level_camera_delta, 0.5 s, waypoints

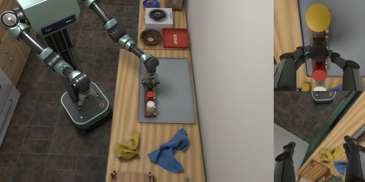R -292 1173 687, 0 100 0, 81 0 59, 126, tips 0 -75 146, 12 74 147, -12 74 147. L 79 1331 931, 0 100 0, 100 0 -8, 40, tips 0 29 145, 12 -28 146, -12 -28 146. Base. Camera 2309, -1 83 55, 100 1 0

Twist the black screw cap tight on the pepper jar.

R501500499500500500500i500500500m500500500 L500503499500520500485t500483495i500515496m500513497 B500500500
